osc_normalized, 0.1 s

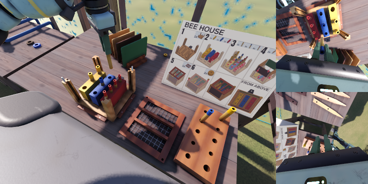R 440 -365 302, 0 0 -100, -86 -51 0, 14. L 476 321 239, 0 -1 -100, 50 87 -1, 14. Base. Head 29 51. Camera 187 36 485, 55 30 -78, 48 -88 0

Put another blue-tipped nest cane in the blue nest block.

[0.000, 0.000, 0.000, 0.000, 0.000, 0.000, 0.74, 0.005, 0.038, -0.077, 0.000, 0.000, 0.000, 0.85, 0.000, 0.000, 0.000, 0.000, 0.000]
